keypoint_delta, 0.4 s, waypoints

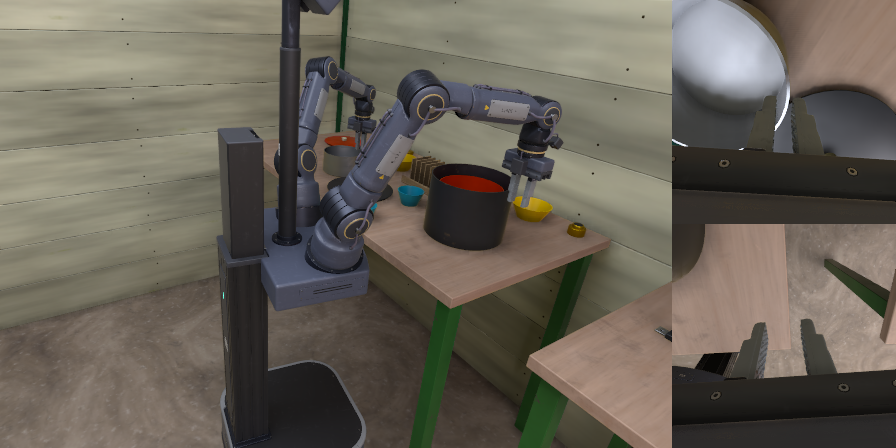R 495 435 1084, 0 100 0, 55 0 -83, 30. L 135 556 1874, 0 100 0, 85 0 -53, 13. Base. Camera 681, 3 44 90, 100 -6 0

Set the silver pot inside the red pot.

R500500500 L500530498521499490487501510 B500499500
